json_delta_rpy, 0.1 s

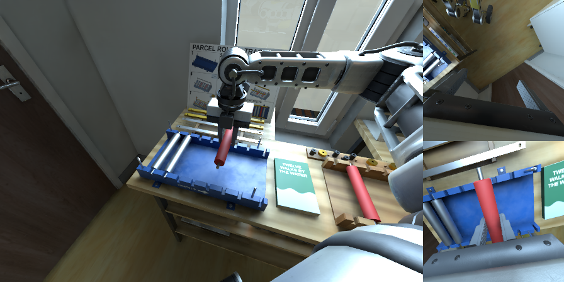R 413 -209 126, -1 0 -100, -65 -76 0, 27. L 360 329 340, 0 0 -100, 0 100 0, 110. Base. Head -23 44. Camera 116 -32 448, 67 -28 -69, -39 -92 0

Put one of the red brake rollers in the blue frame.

{"right": {"position": {"x": 12.6, "y": 18.7, "z": 0.4}, "grip": 0.00}}
